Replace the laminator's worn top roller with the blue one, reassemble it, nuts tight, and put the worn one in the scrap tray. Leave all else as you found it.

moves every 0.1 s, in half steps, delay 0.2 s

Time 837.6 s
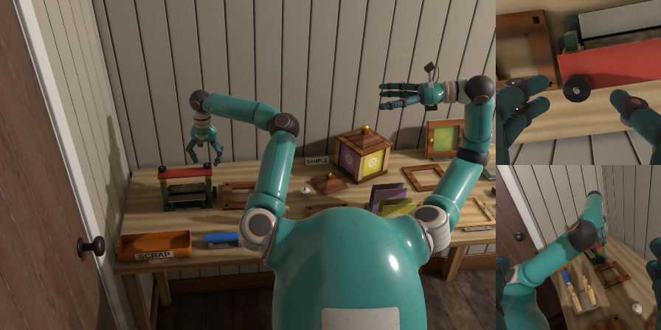C535 R591646530405519523526516595126t500425646i512574647m488574647e669703539 L459733583500600500401500515050t500536646i512468647m488468647e524679547

Lt500488500i500506500m500506500
Lt500495500i500507499m500507499
Lt500495500m500502499
Lt500494498i500505498m500506498
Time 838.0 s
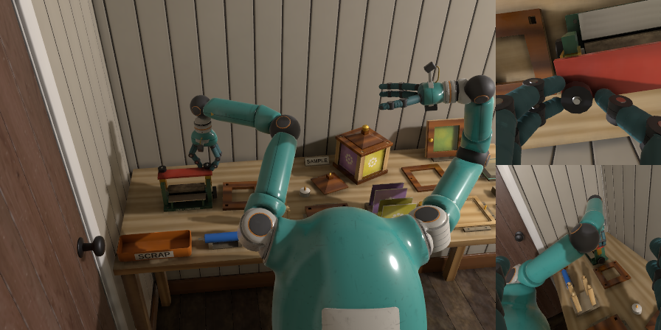C535 R591646530405519523526516595126t500425646i512574647m488574647e669703539 L459735583500600500401500514025t500522646i512480647m488480647e525679547

Lt500485494i500511496m500513496
L500500500500498500500t500483493i500513495m500515495
L500500500500484500500t500485494i500512496m500513495
L500500500500462500500t500485494m500513495
L500500500500430500500
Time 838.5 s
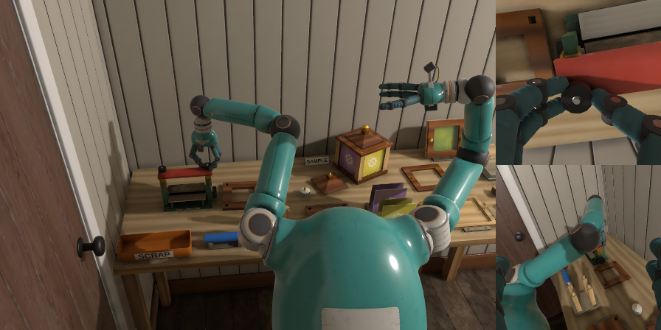C535 R591646530405519523526516595126t500425646i512574647m488574647e669703539 L459735583500600500401500512020t500519645i512483646m488482647e525680548

L500498498500402500500e504520508
L500498498500388500500
L500498498500384500500t500483493i500513496m500514495
L500498498500384500500t500484494i500512496e501522510
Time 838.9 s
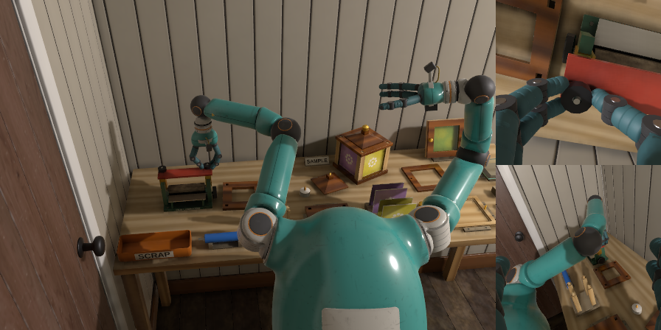C535 R591647530405519523526516595126t500425646i512574647m488574647e669703540 L460735583500600500410500456020t500519645i512483646m488482647e526685550

L500498498500384498500t500482493i500514495m500515495
L500498498502384498500t500481492i500515494m500517494
L500498498500384500500t500481491m500518493e502524508
L500498498500384500500t500482492m500517493
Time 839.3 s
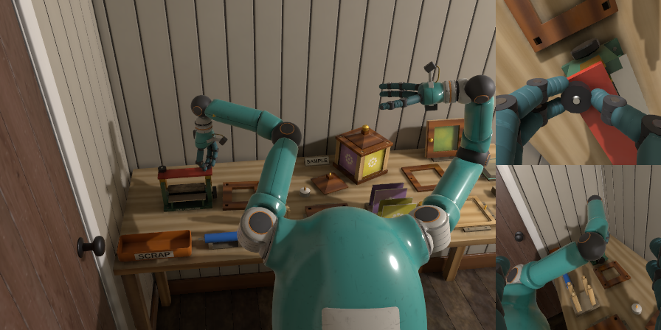C535 R591646530405519523526516595126t500425646i512574647m488574647e669703539 L460735583500600500465500406019t500519645i512483647m488482647e526688551

L500498498500384498500e498516506
L500498498500384498500m500517494e500494498
L500498498500384498500e500494498
L500498498500384498500
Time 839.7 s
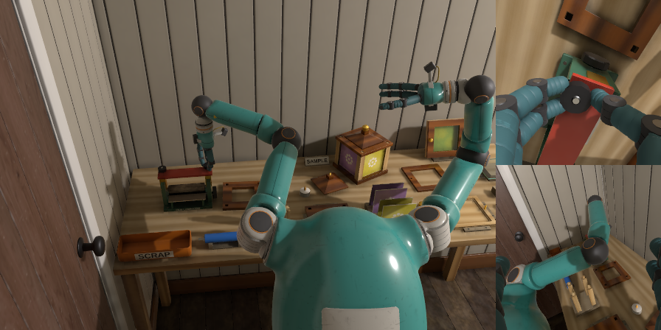C535 R591646530405519522526516595126t500425646i512574647m488574647e669703540 L460735583500600500557500418019t500518645i512483647m488482647e526693553

L500498498500384500500e498496500
L500498498500384498500e500488496
L500498498500384498500
L500498498498384498500e498498500
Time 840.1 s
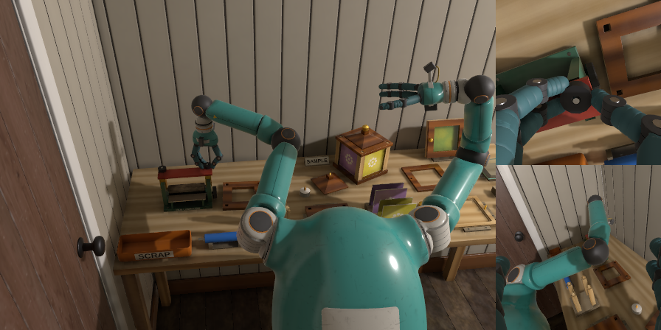C535 R591646530405519522526516595126t500425646i512574647m488574647e669703540 L460735584500600500598500480019t500518645i512483646m488482647e526693553

L500498498500384498500e500488496
L500498498500384498500
L500498498500384498500e498498500
L500498498500384498500e498492498
